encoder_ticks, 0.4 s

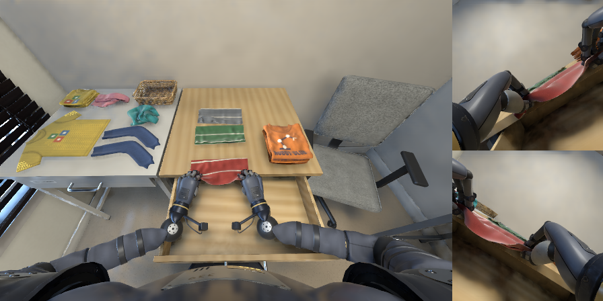R joints 17 39 -80 107 -79 -60 114, 450 -61 812, 78 26 -57, 55 13 82, 0, tips 15 35 125, 20 50 125, 4 51 127, -13 48 122, -28 49 110. L joints 4 42 -64 109 -86 -51 117, 446 111 812, 79 -23 -57, -56 11 -82, 0, tips 12 -37 126, 17 -51 126, 4 -51 127, -13 -48 123, -28 -49 110. Torso joints 702. Base. Head 0 52. Camera 124 0 1406, 62 0 -79, 0 -100 0
2245,2487,1140,3262,1153,1368,3344,0,15,35,125,20,50,125,4,51,127,-13,48,122,-28,49,110,2094,2529,1324,3285,1073,1463,3382,0,12,-37,126,17,-51,126,4,-51,127,-13,-48,123,-28,-49,110,702,0,0,2048,2049,2640

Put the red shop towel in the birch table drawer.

2250,2505,1161,3336,1265,1383,3244,0,17,60,116,20,38,121,5,42,122,-12,47,122,-28,49,110,2093,2544,1345,3355,1203,1488,3266,0,17,-64,115,20,-37,120,5,-42,122,-13,-47,122,-28,-49,110,702,0,0,2048,2047,2640
